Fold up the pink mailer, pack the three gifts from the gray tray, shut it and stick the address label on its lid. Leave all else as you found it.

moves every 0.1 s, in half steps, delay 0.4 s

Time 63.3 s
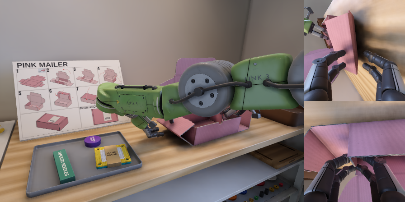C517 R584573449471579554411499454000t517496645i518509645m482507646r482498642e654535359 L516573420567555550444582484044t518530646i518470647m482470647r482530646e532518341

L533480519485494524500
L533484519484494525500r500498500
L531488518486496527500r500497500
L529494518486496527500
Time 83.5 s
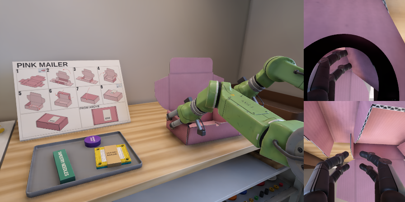C517 R583561450464571561413499450025t518479647i518521646m482521647r482479646e657534356 L527575429463564567412500452025t519518645i518477646m482487644r482516645e570536313

L501502498i500516495r500489496
Lm500510496
L501506498t500491497i500516495
L501512498t500489496i500518494m500512495r500487495
L500518497
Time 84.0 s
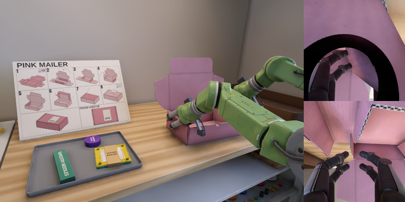C517 R583561450464571561413499450025t518479647i518521646m482521647r482479646e657534356 L527575429463564567412500452024t519518645i518478646m482487644r482516644e570536313

L500524497i500517494
L500530497
L500536497
L498542496
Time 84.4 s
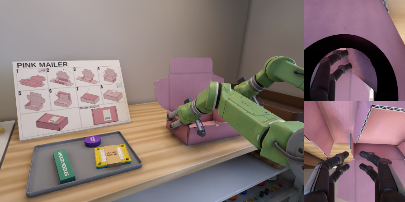C517 R583561449464571561413499450025t518479647i518521646m482521647r482479646e656534356 L527575429463564568412500452023t519518645i518479646m482488643r482516644e570536313

L498548496
L499550494
hold
hold
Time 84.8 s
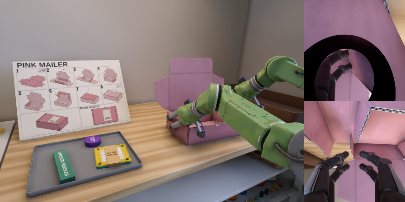C517 R584561449464570561413499450025t518479647i518521646m482521647r482479646e656534356 L527576429463562569412501452022t518518645i518480645m482488643r482515644e570537313

hold
L499548494t500487495i500519494m500514495r500483493
Lt500486494i500520493m500515494r500482492
L498550493
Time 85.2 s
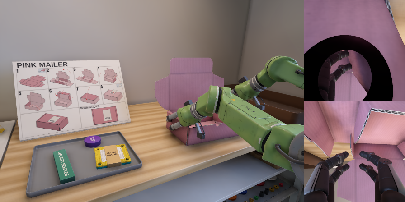C517 R584561449464570561413499450025t518479647i518521646m482521647r482479646e657534356 L527576430463562570412501452021t518518645i518481644m482488643r482516644e570537313

L498552493
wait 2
Lt501481491i500527488m500522489r500474487
Lt501479491i500529487m500524488r500473486
Lr500472486
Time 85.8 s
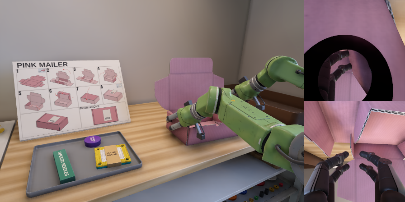C517 R584560449464570561413499450025t518479647i518521646m482521647r482479646e656534356 L527577430463561570412502452020t518518645i518482644m482488643r482515644e570537312

Lm500524488
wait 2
R498502503480504490500t500496500i500504500m500504500r500496500
R498502499461510482500
R498500499455512477500
R498500499453510476500
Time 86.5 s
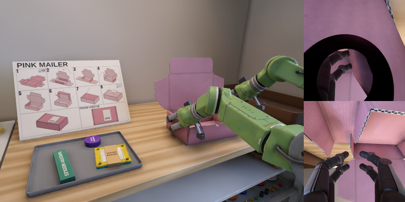C517 R584560449464570561413499450025t518479647i518521646m482521647r482479646e656534356 L527577430463561570412502452019t518517645i518482644m482488642r482515643e570537313

R500502500451510476500
R500508500452510477500
R499524504463508480500
R498544506471504486500
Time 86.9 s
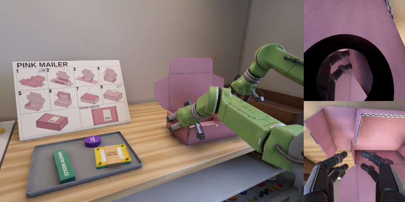C517 R585561447480590539410499457033t518475647i518524646m482525647r482475646e646526368 L527577430463561570412502452019t518517645i518482644m482488642r482515643e570537313

R496554505479502492500
R496556505486500495500
R498556506492500497500
R499554504495500496500t500503500i500497500m500497500r500502500
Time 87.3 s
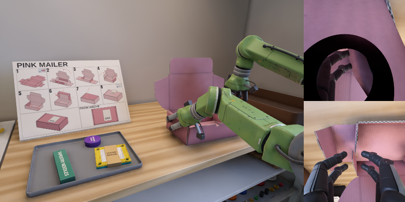C517 R586566446495599513407500462033t518475647i518525646m482525647r482475646e637518380 L527577430463561570412502452019t518517645i518482644m482488642r482515643e570537312

R498536503t500505500i500495500m500495500r500504500
R493514502t500505500m500495500r500504500
R493502502t500505500i500495500m500495500r500504500
Rt500505500i500495500m500495500r500504500
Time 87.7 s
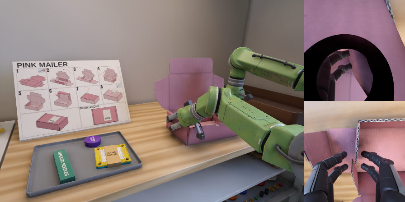C517 R586578446498600505407500463032t518476647i518524646m482524647r482475646e635520383 L527577430463561570412502452019t518517645i518482644m482488642r482515643e570537312

R496502502t500505500i500495500m500495500r500504500
Rt500505500i500495500m500495500r500504500 L499550494
R495504504t500505500i500495500m500495500r500504500
R493504502t500505500i500495500m500495500r500504500
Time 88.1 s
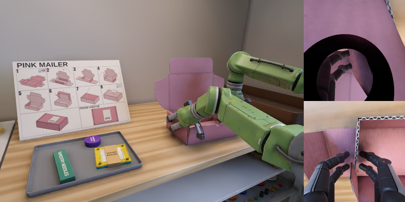C517 R585579446498600506407501462021t518482647i518519647m482519647r482480646e634520384 L527577430463561570412502452019t518517645i518482644m482488642r482515643e570537312

Rt500505500i500495500m500495500r500504500
R495502504t500505500i500495500m500495500r500504500
Rt500505500i500495500m500495500r500505500
Rt500501500i500497500m500495500r500505500
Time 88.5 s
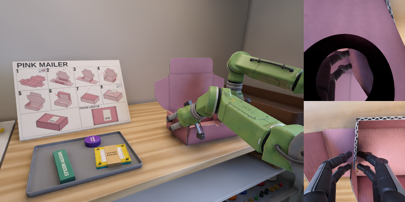C517 R585579446498600506407501463008t518489647i518513647m482513647r482484646e634520383 L527577430463561570412501452019t518517645i518482644m482488642r482515643e570537313

Rt500499500i500500499r500505500
Rt500503499i500496499m500498499r500501500
Rt500511495i500486494m500488494r500511495
Rt500518491i500476488m500478487r500521488
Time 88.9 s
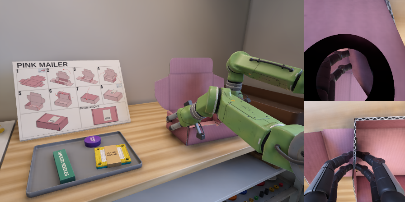C517 R584579445498600506407501463000t518493647i518509647m482507647r482489647e634520383 L527577430463561570412501452019t518517645i518482644m482488642r482515643e570537313

Rt500521488i500470482m500472482r500528483
Rm500473483r500527484
R498502503
Rr500526485
R500502503
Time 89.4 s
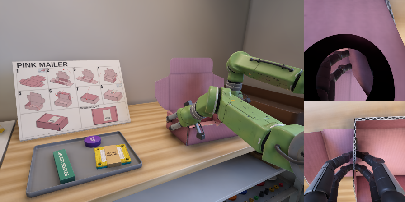C517 R584579445498600505407501462000t518495646i518507647m482505646r482492646e634520383 L527577430463561570412501452019t518517645i518482644m482488642r482515643e570537313

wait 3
L496536495491506499500t501481491i500527488m500522489r500475487
L495524496491512499500t501482492i500525489m500521490r500476489
L495510496493514500500
L496498499494514501500t500484493i500524489m500519491r500478490
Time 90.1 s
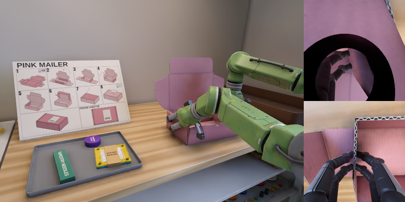C517 R585579445498600506407500462000t519495646i518507647m482505646r482492646e634520383 L527577430463561570412501452019t518517645i518482644m482488642r482515643e570537312

L497498500t500485494i500525489
R500500500 L498498499499504502500t500489496i500519492m500514494r500483493
L502496497497504500500t500497499i500507498m500505498r500494498
L508496496495506496500t500501500i500501500m500499500r500501500
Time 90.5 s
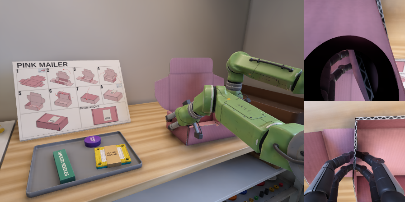C517 R585579446498600505407501462000t519495646i518507647m482505646r482492646e634520383 L526577430469563571409501458019t519516644i518481645m482488642r482514643e570537312

L508496496495506494500t500502500i500500499m500499500r500501500
R501502498 L507496498495506494500t500501499i500500499m500498500r500501500
R500504497499500502500 L506496499496506495500t500501499i500500499m500498500r500501500
R500508497497500500500 L506496499496506495500t500502500i500499500m500497500r500501500
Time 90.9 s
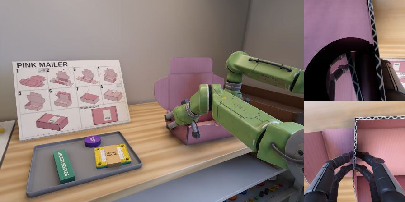C517 R584579446499600505407501463000t519495646i518507647m482505646r482492646e634520383 L526576430472564571408501462020t519516645i518479645m482488643r482515643e570536312

R500510497 L506494499495506494500t500501500m500498500
R501514498498500499500 L506494499496506495500t500500499r500499499
R502516497497500498500 L506498499498504496500r500498499
R502516497m500475485 L503500500i500500499r500497499
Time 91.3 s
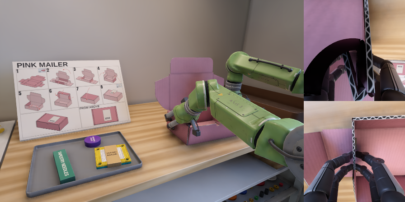C517 R584579446498600505407500462000t518495646i518507646m482504646r482492646e634520384 L527576429478568570406505466027t519520645i518477645m482486643r482520644e569535314

Lt500498499r500496499
Lt500497499i500501499r500495498
R502514497
Li500502500
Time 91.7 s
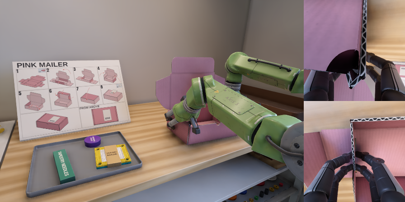C517 R584580446499600504407500462000t518495646i518507646m482504645r482492645e633520384 L528575429483570569405508469031t519522644i518475646m482484643r482522644e568535315

Lt500497500r500495499
R503516500494498498500
R503518500490498497500 Li500502500r500494499
R504520501488498496500 Lt500497499i500503500r500494498
R503520502489498495500
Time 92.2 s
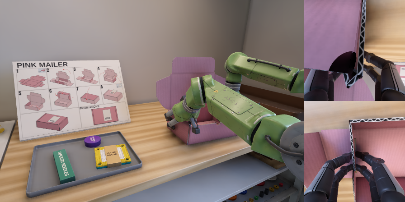C517 R584580446499600504407500462000t518495646i518507646m482504645r482492645e633520384 L528575429483570569405508469030t519521644i518475645m482484643r482521644e568535315

Li500503499r500494498
hold
Lr500494498
hold
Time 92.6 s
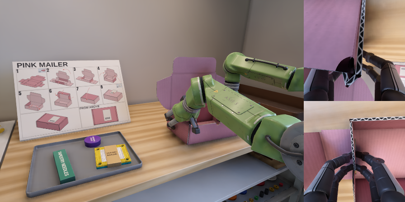C517 R584581446500600499408500461000t518495646i518507646m482504645r482492645e632518387 L528575429483570569405508469030t519521645i518475645m482484643r482520644e568534315

Lt499504502i500498501m500496503r500503502
L502500501500498503500i500497502m500498504r500505503
L500500503502496504500t500504502m500499503
L499502502504496505500m500503501r500502501
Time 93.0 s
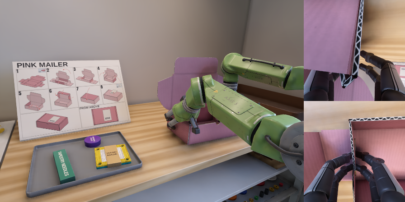C517 R583581446502600496408500461000t518495646i518507646m482504645r482492645e631517389 L528575429483570569405508469028t519520644i518476645m482484643r482519644e568535315

L497502500502496507500m500505500
L497502500502494507500t500501500m500505500
L496500502504494505500m500505500
L496500502504496505500m500505500
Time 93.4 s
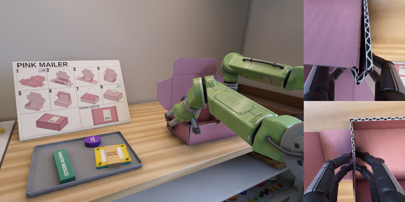C517 R584581446502600497408500461000t518495646i518507646m482504645r482492645e631517389 L528575429480569570406506467035t518524646i518473647m482482647r482524647e569535314

L496500502504496505500m500501500r500499500
L497502500504494505500t500494498i500510497m500509496r500491497
L497504500502494504500t500488496i500518494m500517492r500483494
L497508500500498503500t500485495i500523492m500522489r500479492
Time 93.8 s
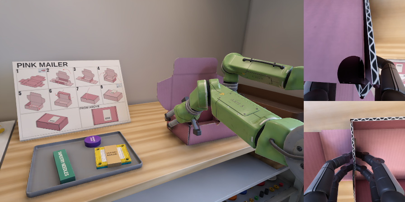C517 R584581446502600497408500461000t518495646i518507646m482504645r482492645e631517389 L527575430475567570407503464037t519525647i518472647m482487647r482524647e569535314

L496512499t500490497i500516495r500485495
Rt502520489i499471483m499475486r499526485 L498516499t500492498m500519491r500485495
L500520497m500520491
L500526497
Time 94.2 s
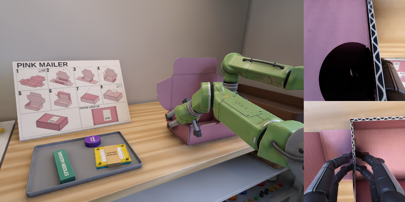C517 R584581446502600496408500461000t518495646i518507646m482504645r482492645e631517389 L526576430471565570408500461012t519515643i518487642m482492645r482514643e570536313

L498532499m500520490
L500538497i500505499m500519491
Ri499471482m499475486r499526485 L500542497i500505498m500517492r500487496
R502516497
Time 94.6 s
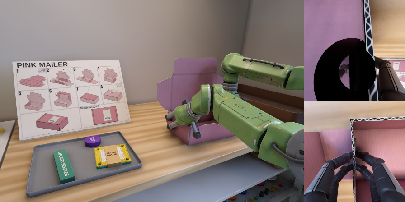C517 R584581446502600497408500461000t518495646i518507646m482504646r482492645e631517389 L526577430470563571408500461006t518513643i518491642m482493645r482513643e570536313

hold
hold
Ri499471483m499475486r499526485 L498526496498498499500
Ri499471483m499475486r499526485 L498518493
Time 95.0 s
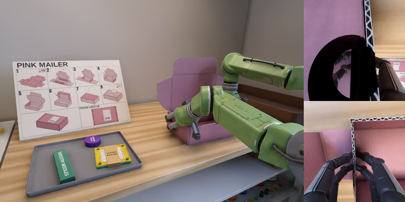C517 R584581446501600497408500461000t518495646i518507646m482505646r482492645e630517389 L526577430470564571408500461005t518513643i518492641m482493644r482513643e569537313

Ri499471483m499475486r499526485 L498520493r500487495
Ri499471483m499475486r499526485 L498528496m500518491
Ri499471483m499475486r499526485 L496534495i500506498
Ri499471483m499475486r499526485 L498542493
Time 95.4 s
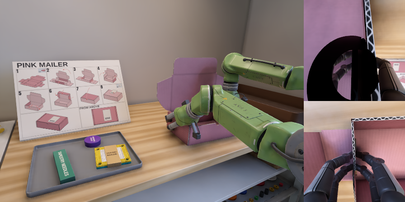C517 R584581446501600497408500461000t518495646i518507646m482504646r482492645e631517389 L526577430470564570408500461005t518513644i518492642m482493645r482513644e570536313

Ri499471483m499475486r499526485 L496548495
Ri499471483m499475486r499526485 L495554494
Ri499471483m499475486r499526485 L496560492i500505498
Ri499471483m499475486r499526485 L496566492
